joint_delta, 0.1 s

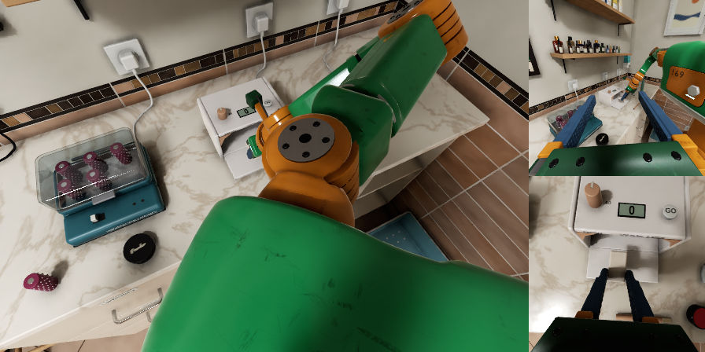R joints 72 114 -126 136 -163 50 103, 204 -394 873, 32 -31 -89, -72 -70 -2, 33. L joints 40 39 -12 85 131 -94 125, 348 82 1152, -16 -98 -7, -98 15 13, 80. Torso joints 849. Camera 73 -62 1400, 16 -45 -88, -94 -33 0

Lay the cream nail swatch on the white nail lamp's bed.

R484532508481501452469491 L500500500501500500501500
